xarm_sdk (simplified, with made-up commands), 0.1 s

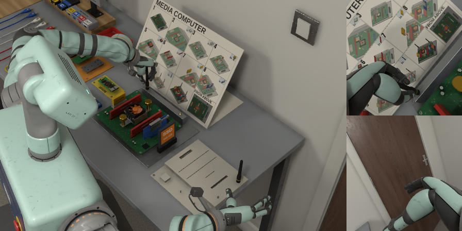R 440 -177 257, 72 60 -34, 67 -74 11, 81, tips 13 -10 103, 18 89 104, 3 90 105. L 493 496 83, -1 0 -100, -99 -15 1, 14, tips 13 -27 104, 17 -54 105, 4 -53 105. Base. Camera -85 -733 1306, 34 61 -72, 88 -48 1
right.set_servo_cartesian([440.2, -177.0, 256.9, 161.7, -68.7, 59.3])
right.set_gripper_position(850)
right.move_thumb(12.6, -10.3, 103.3)
right.move_index(17.8, 89.0, 104.3)
right.move_middle(3.4, 89.6, 105.3)
left.set_servo_cartesian([492.9, 495.6, 82.7, 179.2, 0.1, -81.5])
left.set_gripper_position(151)
left.move_thumb(13.5, -26.6, 104.1)
left.move_index(17.3, -54.1, 105.3)
left.move_middle(3.6, -52.9, 105.2)
base.move(0.0, 0.0, 0.0)

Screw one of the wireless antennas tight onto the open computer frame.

right.set_servo_cartesian([439.7, -176.6, 257.1, 161.7, -68.8, 59.4])
left.set_servo_cartesian([493.8, 496.6, 83.7, 179.8, 0.0, -56.0])
left.set_gripper_position(156)
left.move_thumb(13.2, -26.2, 104.1)
left.move_index(17.9, -53.2, 105.3)
left.move_middle(3.8, -52.6, 105.1)
base.move(-0.1, 0.0, 0.0)
